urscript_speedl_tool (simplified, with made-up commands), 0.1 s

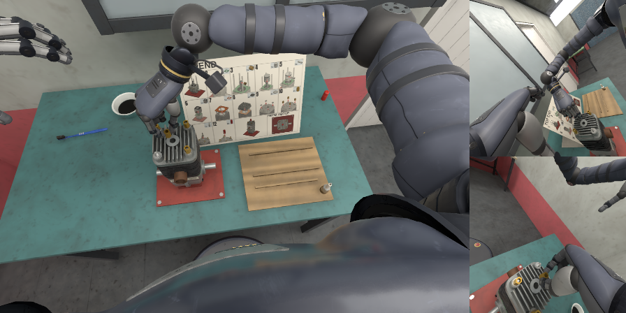R -155 426 282, -4 100 -3, -83 -5 -56, 1, tips 16 36 125, 16 60 126, 6 44 66, -10 41 59, -21 41 53. L -295 249 237, 36 91 22, -78 43 -46, 96, tips 15 23 117, 21 -116 117, 4 -117 119, -12 -118 115, -28 -114 94. Base. Head -16 63. Camera 730, 0 89 45, 100 0 0

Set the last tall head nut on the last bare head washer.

right: speedl(in_tool([0.012, 0.134, 0.062, -0.02, 0.00, -0.15]), a=5)
right: rq_move(255)
right: set_thumb([0.000, 0.000, 0.000])
right: set_index([0.000, 0.000, 0.000])
right: set_middle([0.000, 0.000, 0.000])
right: set_ring([0.000, 0.000, 0.000])
right: set_little([0.000, 0.000, 0.000])
left: speedl(in_tool([0.000, 0.000, 0.000, 0.00, 0.00, 0.00]), a=5)
left: rq_move(0)
left: set_thumb([0.000, 0.000, 0.000])
left: set_index([0.000, 0.000, 0.000])
left: set_middle([0.000, 0.000, 0.000])
left: set_ring([0.000, 0.000, 0.000])
left: set_little([0.000, 0.000, 0.000])
set_base([0.000, 0.000, 0.00])
set_head([0.00, 0.00])
